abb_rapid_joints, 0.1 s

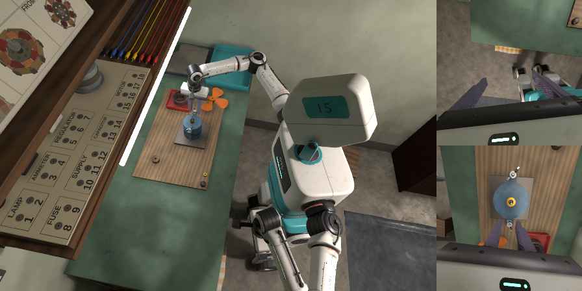R joints 112 72 -111 89 -83 90 127, 453 -465 994, 0 0 -100, 94 -35 0, 35. L joints 114 67 -83 138 118 -101 75, 272 240 1080, 0 0 -100, 0 -100 0, 128. Torso joints 387. Base. Camera 484 462 2103, -10 -53 -84, -99 9 6
T_ROB_R: MoveAbsJ [112.4,71.7,-111.3,89.2,-83.1,90.2,126.6], vmax, fine, tool0;
T_ROB_R: g_MoveTo 35.5;
T_ROB_L: MoveAbsJ [113.7,66.6,-83.5,138.0,117.8,-101.3,74.8], vmax, fine, tool0;
T_ROB_L: g_MoveTo 128.0;
Set_torso [387.3];
Set_base [0.0,0.0,0.0];

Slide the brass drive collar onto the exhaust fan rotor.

T_ROB_R: MoveAbsJ [112.8,71.5,-111.0,89.0,-83.0,91.0,126.6], vmax, fine, tool0;
Set_base [0.0,-0.1,0.0];
